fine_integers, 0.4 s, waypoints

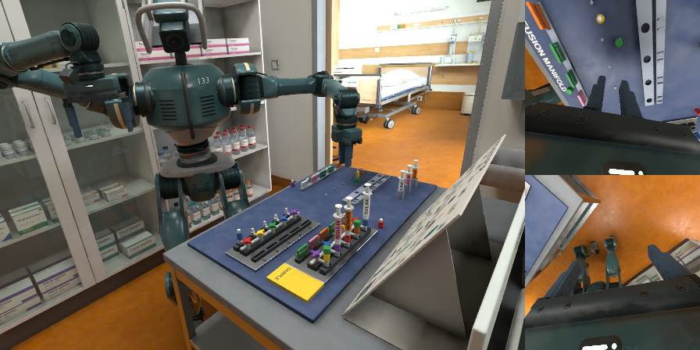R 361 -208 313, 0 0 -100, 0 -100 0, 110. L 284 489 98, 0 0 -100, 99 11 0, 24. Base. Camera 1189 12 465, -91 19 -37, 23 97 -7
36109,-20772,31254,-31406,-4,-9,11000,28418,48868,9848,20930,23394,-22,2389,0,0,0

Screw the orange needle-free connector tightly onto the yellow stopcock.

36112,-20790,31217,-31415,-3,-4,11000,21678,59469,6643,14983,27693,53,2389,-12,3,0
